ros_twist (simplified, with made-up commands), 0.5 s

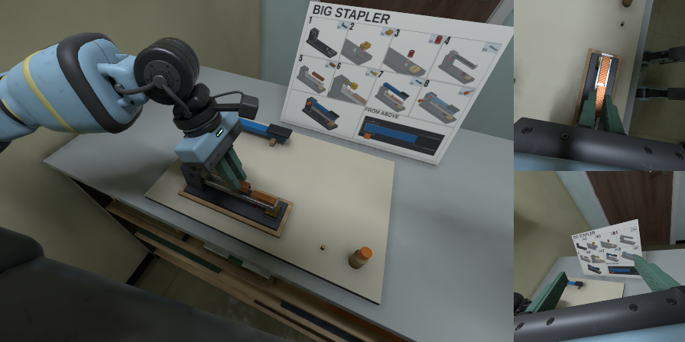R 491 -281 1193, 85 36 -38, 28 -93 -25, 110. L 440 125 894, -6 -40 -91, -99 16 0, 12. Base. Head 16 51. Camera 210 20 1230, 60 17 -78, 27 -96 0

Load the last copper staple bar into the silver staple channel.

right_twist: {linear: {x: 0.000, y: 0.000, z: 0.000}, angular: {x: 0.00, y: 0.00, z: 0.00}}
right_gripper: {position: 0.110}
left_twist: {linear: {x: -0.001, y: -0.005, z: -0.014}, angular: {x: 0.00, y: 0.00, z: 0.00}}
left_gripper: {position: 0.007}
cmd_vel: {linear: {x: 0.000, y: 0.000}, angular: {z: 0.000}}
head: {pan: 0.00, tilt: 0.00}
